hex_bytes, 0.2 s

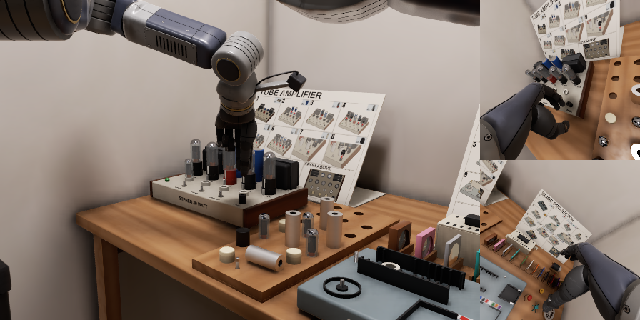R 402 10 485, 0 100 0, 69 0 73, 96, tips 15 -12 123, 21 106 124, 4 106 125, -13 107 122, -28 104 102. L 9 201 854, 0 100 1, 2 1 -100, 30, tips 14 -24 124, 23 -69 125, 6 -69 125, -10 -40 66, -22 -39 60. Base. Camera 342, 0 22 98, 100 0 0

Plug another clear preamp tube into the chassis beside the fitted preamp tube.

80080080080080080000080080080080080080080080080080080080080080080090B9E58498037FF8A2B09800800800800800800800800800800800800800800800800800800
